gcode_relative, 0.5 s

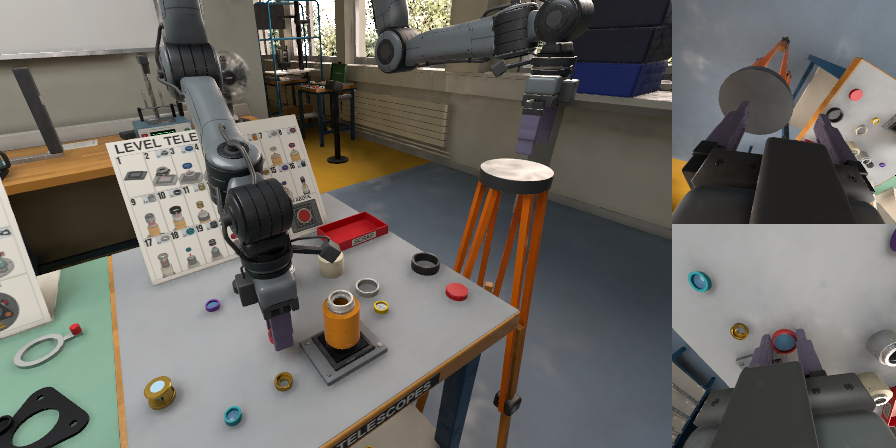R 321 -355 879, 0 0 -100, -92 40 0, 35. L 487 184 1078, 0 0 -100, 0 -100 0, 94. Base. Camera 653 -563 1272, -61 63 -48, 74 68 -4

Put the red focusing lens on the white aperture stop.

T1 G91 G1 X32.2 Y25.5 Z89.7 A0.0 B-0.2 C18.8 S31.2
